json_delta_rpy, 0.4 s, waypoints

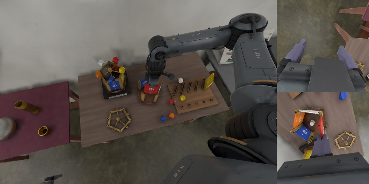R 385 -330 308, -1 -1 -100, -68 74 0, 3. L 341 399 195, 1 0 -100, 82 -58 0, 94. Base. Camera 203 -41 959, 29 -28 -92, -69 -72 0

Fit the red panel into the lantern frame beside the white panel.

{"right": {"position": {"x": 0.1, "y": -0.9, "z": -92.4}, "rotation": {"roll": 0.3, "pitch": -0.3, "yaw": 0.0}, "grip": 0.00}, "left": {"position": {"x": -0.2, "y": 0.2, "z": 0.1}}, "base": {"forward": 0.1, "left": 0.1, "turn_left": 0.0}}
